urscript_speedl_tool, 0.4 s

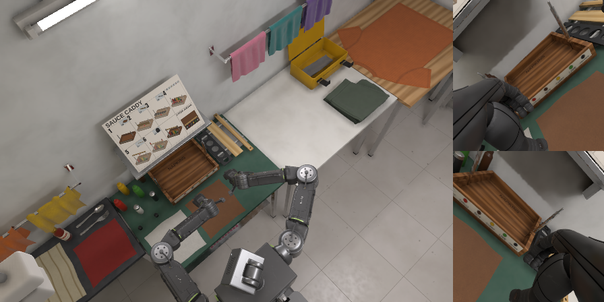R -148 1618 702, -3 100 4, -64 -6 77, 39, tips 13 14 104, 18 65 105, 3 66 105, -11 66 102, -23 67 91. L -284 1618 588, -3 100 4, 64 5 -77, 40, tips 13 -13 104, 17 -65 105, 3 -66 105, -11 -66 102, -23 -68 92. Base. Camera 1821, -9 87 48, 99 10 0

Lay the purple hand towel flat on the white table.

speedl(in_tool([0.000, 0.000, 0.000, 0.00, 0.00, 0.00]), a=5) # right
rq_move(130) # right
set_thumb([0.000, 0.000, 0.000]) # right
set_index([0.000, 0.000, 0.000]) # right
set_middle([0.000, 0.000, 0.000]) # right
set_ring([0.000, 0.000, 0.000]) # right
set_little([0.000, 0.000, 0.000]) # right
speedl(in_tool([0.000, 0.000, 0.000, 0.00, 0.00, 0.00]), a=5) # left
rq_move(129) # left
set_thumb([0.000, 0.000, 0.000]) # left
set_index([0.000, 0.000, 0.000]) # left
set_middle([0.000, 0.000, 0.000]) # left
set_ring([0.000, 0.000, 0.000]) # left
set_little([0.000, 0.000, 0.000]) # left
set_base([-0.004, 0.069, 0.000])
